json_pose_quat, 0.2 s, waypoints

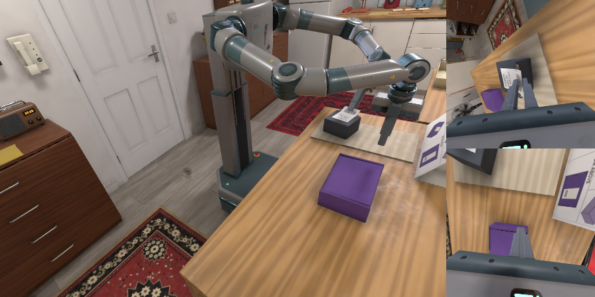R 761 -250 949, -5 0 -100, 100 0 -5, 0. L 586 49 897, -15 -67 -73, 16 71 -68, 14. Base. Camera 810 -1102 1488, -57 58 -58, 77 62 -13
{"right": {"position": [0.761, -0.250, 0.949], "rotation": [0.017, -0.706, -0.708, 0.019], "gripper": 0.000}, "left": {"position": [0.586, 0.049, 0.897], "rotation": [0.041, -0.102, -0.925, 0.364], "gripper": 0.014}, "base": [0.000, 0.000, 0.000]}

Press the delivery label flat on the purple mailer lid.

{"right": {"position": [0.760, -0.250, 0.950], "rotation": [0.018, -0.706, -0.708, 0.019]}, "left": {"position": [0.585, 0.048, 0.898], "rotation": [0.040, -0.106, -0.924, 0.366], "gripper": 0.000}}
